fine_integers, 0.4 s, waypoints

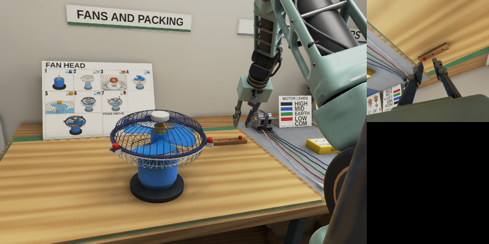R 705 -71 120, 43 -2 -90, 6 100 1, 32. Base. Camera -163 246 447, 93 -11 -36, -9 -99 7
70471,-7081,11975,839,26930,-26,3194,0,0,0

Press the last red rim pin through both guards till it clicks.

74210,-8922,8778,2648,26757,-552,3194,0,18,1
